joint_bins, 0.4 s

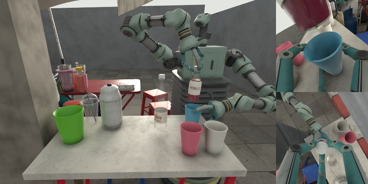R joints -34 130 63 120 -75 76 -79, 403 -158 322, 21 36 -91, 52 -83 -21, 29, tips 0 -23 147, 19 11 147, -19 11 146. L joints 51 23 -72 110 -115 32 -110, 423 -155 79, 8 -96 -26, -99 -11 10, 91, tips 0 59 147, 44 -25 147, -44 -26 147. Torso joints 232. Camera 1145 -437 459, -95 -1 -32, 0 100 -2

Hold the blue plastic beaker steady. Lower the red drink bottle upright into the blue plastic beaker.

118 124 121 142 117 105 144 25 128 128 128 129 127 128 128 128 128 128 128 128 128 128 128 128 137 128 128 128 128 128 128 128 128 128 128
